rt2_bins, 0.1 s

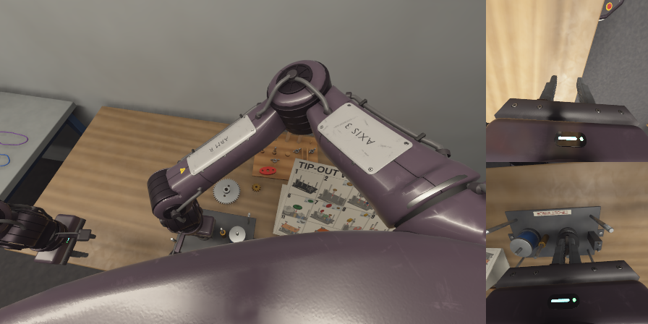R 276 96 958, 0 0 -100, 31 95 0, 7. L 295 416 962, 0 0 -100, -97 26 0, 39. Base. Head -10 60. Camera 120 -7 1615, 49 -9 -87, -17 -98 0

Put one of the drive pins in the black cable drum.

0 129 128 127 128 128 128 255 128 128 128 128 128 128 165 128 128 128 128 128
